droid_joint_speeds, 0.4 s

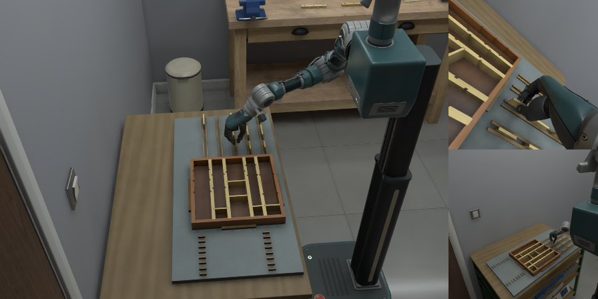R joints -1 42 -22 111 18 -59 34, 463 -218 903, 0 0 -100, 100 4 0, 1, tips 15 39 124, 23 55 126, 6 55 125, -10 40 60, -21 40 54. Torso joints 864. Base. Camera 574 1251 2147, -3 -75 -66, -100 6 -2

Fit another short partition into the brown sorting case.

[0.32, 0.03, -0.43, 0.20, 0.42, -0.18, -0.63, 1.00, 0.000, 0.000, 0.000, 0.000, 0.000, 0.000, 0.000, 0.000, 0.000, 0.000, 0.004, -0.007, -0.001, 0.003, -0.008, 0.000, 0.000, 0.000, 0.000]
